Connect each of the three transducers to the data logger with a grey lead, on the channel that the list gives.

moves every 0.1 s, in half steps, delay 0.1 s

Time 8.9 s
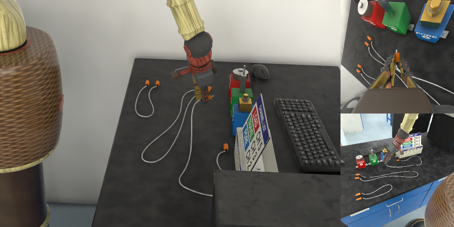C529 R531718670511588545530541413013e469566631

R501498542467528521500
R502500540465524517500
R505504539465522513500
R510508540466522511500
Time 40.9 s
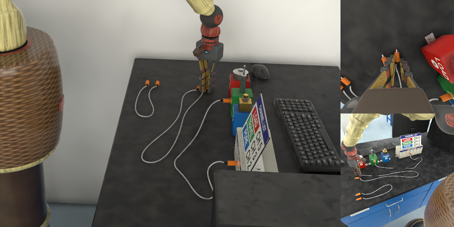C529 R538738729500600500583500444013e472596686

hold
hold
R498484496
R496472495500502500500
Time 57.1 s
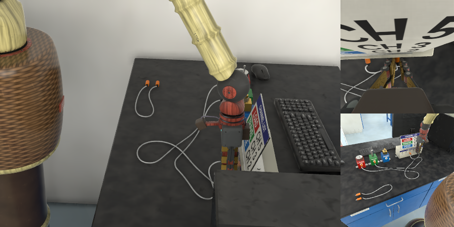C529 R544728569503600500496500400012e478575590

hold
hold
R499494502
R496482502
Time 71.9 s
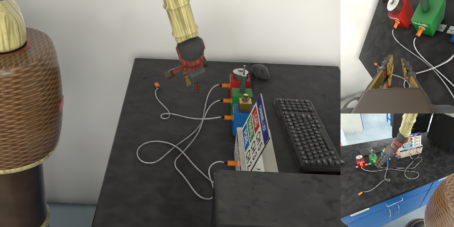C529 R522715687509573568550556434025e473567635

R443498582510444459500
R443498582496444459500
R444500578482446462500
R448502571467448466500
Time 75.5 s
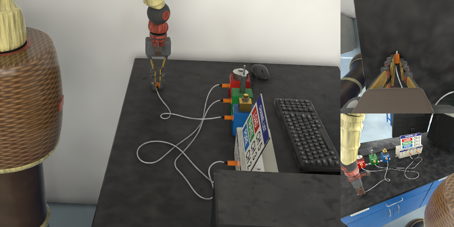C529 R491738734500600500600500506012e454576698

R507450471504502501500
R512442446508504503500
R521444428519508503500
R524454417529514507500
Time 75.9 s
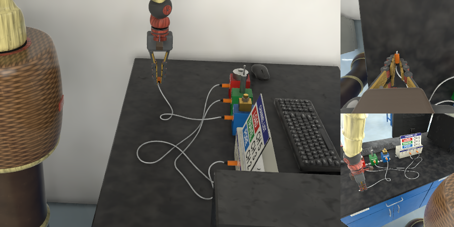C529 R493729727499600504600500505012e455568692

R522468419534518506500
R521476428536518507500
R518482437537518505500
R520482434542524506500
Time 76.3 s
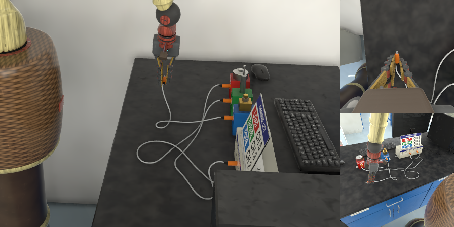C529 R498723711497596528600506493012e460560673

R521482421548530508500
R527482408554536509500
R532482401553540511500
R533486399543544514500
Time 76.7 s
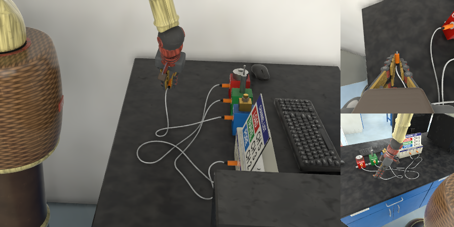C529 R503720695502581559595517474012e463565648

R532488397534546518500
R531490396522546522500
R530494393512548522500
R531496391502548526500
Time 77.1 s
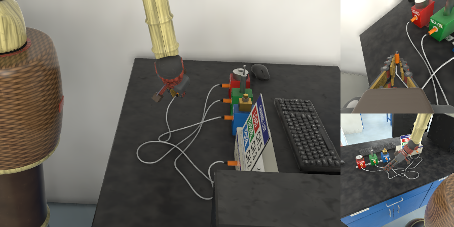C529 R511718673514567572579536451012e467571625

R532498389497548527500
R532498389488546528500
R533500392476544529500
R530502397464542533500
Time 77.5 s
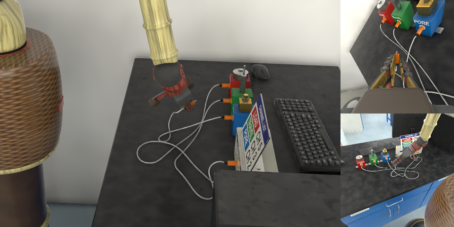C529 R517718650524573564550547427012e466569612

R527502401455540535500
R525502408456536531500
R525500423460528524500
R520502434466522523500
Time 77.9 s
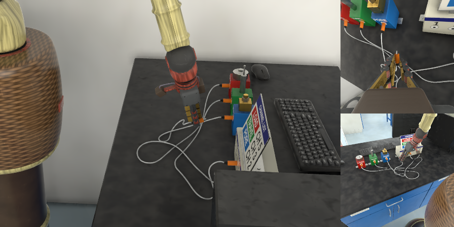C529 R523719631518592535518532407012e468559612

R520502437468518520500
R524506432469516518500
R529508428469516518500
R532512426473514516500
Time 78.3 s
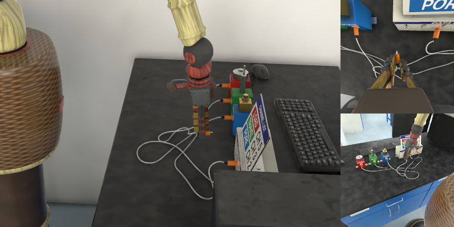C529 R527721617507599513503513401012e474557613

R540520428478510512500
R540526440486506507500
R534526463
R522518486
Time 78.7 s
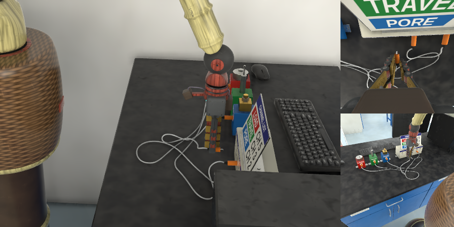C529 R535726604499600501495501400012e479565611

R508506498
hold
hold
hold
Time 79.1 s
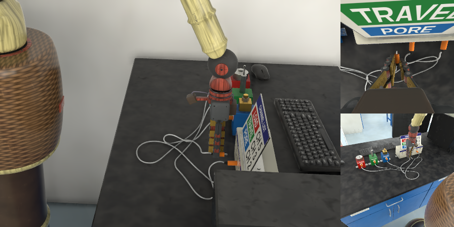C529 R537728603500600500495500400012e481569610

hold
hold
R500498500
hold
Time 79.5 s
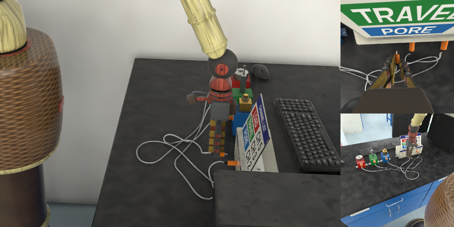C529 R537728603500600500495500400012e481569610

R499496502
hold
hold
R507496500
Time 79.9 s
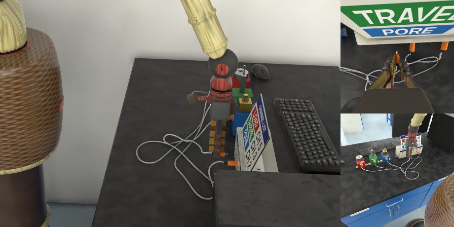C529 R538728603500600500495500400012e481569611

R516496498
R520496499
R520498499
R517496499
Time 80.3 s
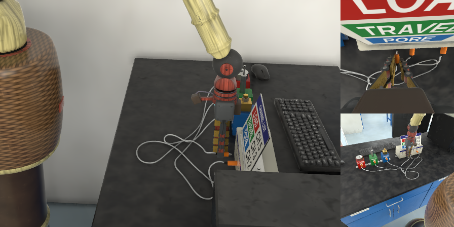C529 R541728603500600500495500400012e481570611

R513496499
R510496499
R512496501
R514494500
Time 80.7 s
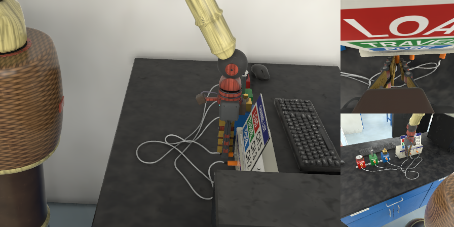C529 R544728603500600500495500400012e482572611

R516492498
R521492497499498497500
R523492498
R526490498
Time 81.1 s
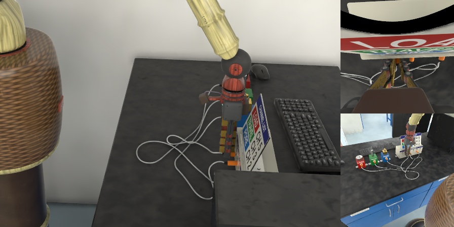C529 R545727603498600500496500400012e483574611

R527490499
R523490498
hold
hold
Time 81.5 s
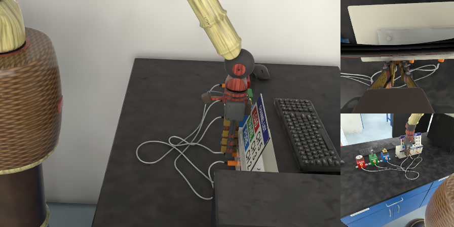C529 R546727603497600500496500400012e483575611

R512494501
R502496501
R497498501
R494498501
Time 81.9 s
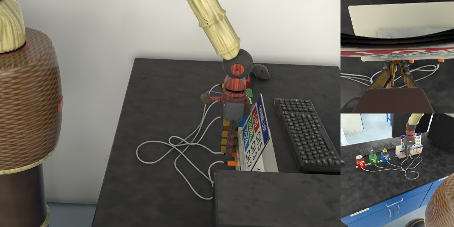C529 R546728603499600500496500400012e483575611

R494498501
R494498501
hold
hold
hold
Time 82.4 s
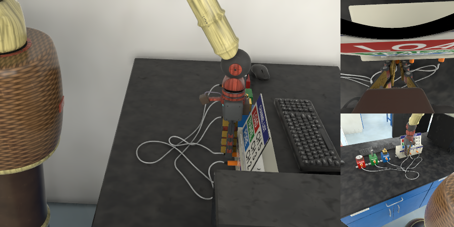C529 R546728603500600500496500400012e483573611

R497496501500500500513
hold
R500496500
R500496500
hold
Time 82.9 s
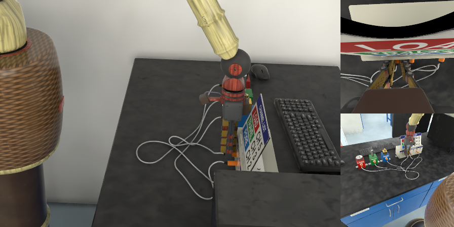C529 R546728603500600500496500400022e483573611

R497494501
R496484499
R488470499
R468448501
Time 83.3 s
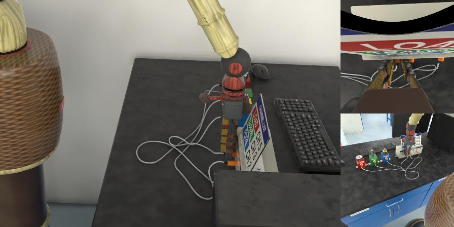C529 R546726603500600500496500400026e482572611

R448432502504500498540
R439426505514500490540
R436430506525500480540
R440436504528500475540
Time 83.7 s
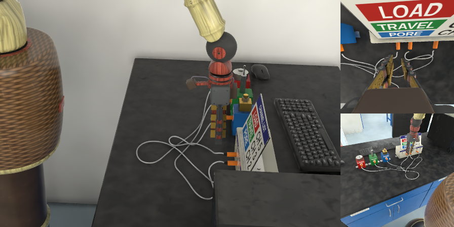C529 R536713604506600506496506400026e476558610

R451446501528500475540
R459456504530500477540
R463460505531500475540
R456450505537500469540
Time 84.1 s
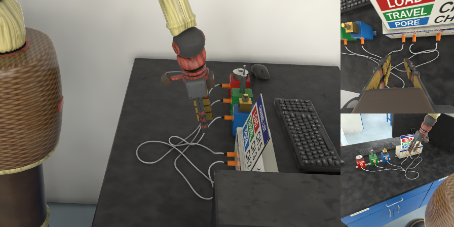C529 R527703605523594525499526403045e464545602

R445434507543500461540
R439424505544500459540
R439422505536500467540
R451436506524498478540
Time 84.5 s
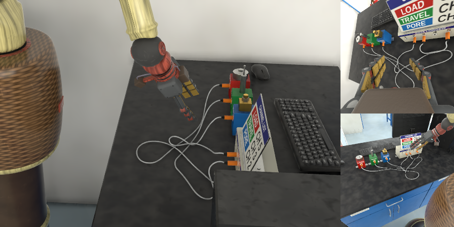C529 R516690605545575548508550414081e449541591

R467456507513498487540
R481476507507498497538
R491488506503500499500
hold
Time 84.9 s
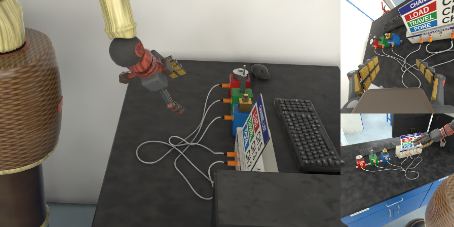C529 R510682606550567555513557419116e442538588

hold
hold
hold
hold
hold
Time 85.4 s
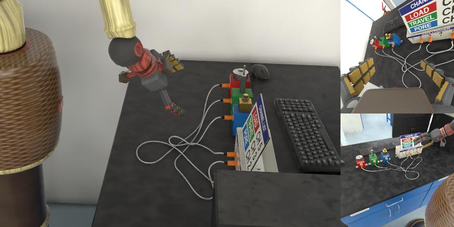C529 R510682606550567555513557419132e441538588

R496496502
hold
hold
hold
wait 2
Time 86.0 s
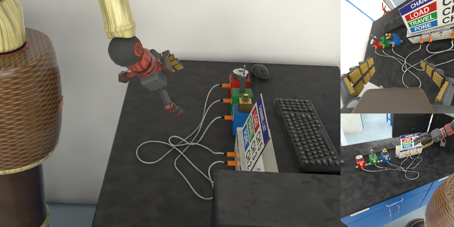C529 R509682606550567555513557419132e441537588

hold
hold
hold
hold
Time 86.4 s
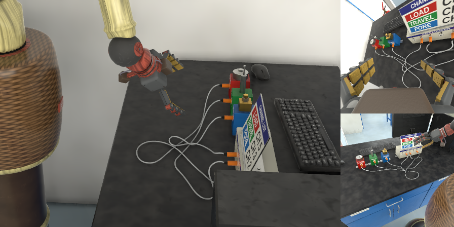C529 R509682606550567555513557419132e441538588

hold
hold
hold
hold
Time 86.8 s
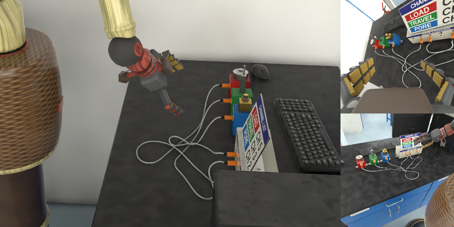C529 R509682606550567555513557419132e441538588

done
